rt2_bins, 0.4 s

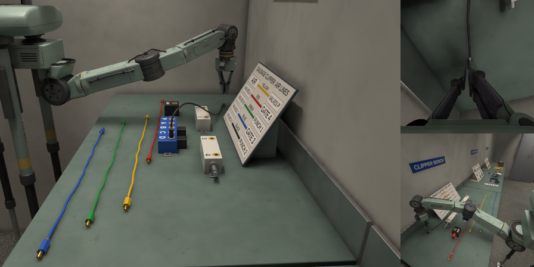R 889 140 87, 3 8 -100, -94 35 0, 5. Base. Camera 661 -1260 452, 8 92 -38, 100 -8 2

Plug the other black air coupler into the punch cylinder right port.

0 124 131 117 128 129 138 170 128 128 128
